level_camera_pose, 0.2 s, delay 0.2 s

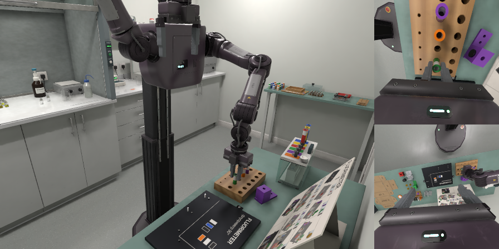R -21 53 677, 0 100 0, 74 0 68, 110. L 216 566 808, 0 100 0, 74 0 -67, 20. Base. Camera 639, 1 38 92, 100 -2 0
R495513419500600500574500568110 L554641452500600500574500433020 B500500500

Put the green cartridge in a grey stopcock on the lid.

L554630452500600500574500433011
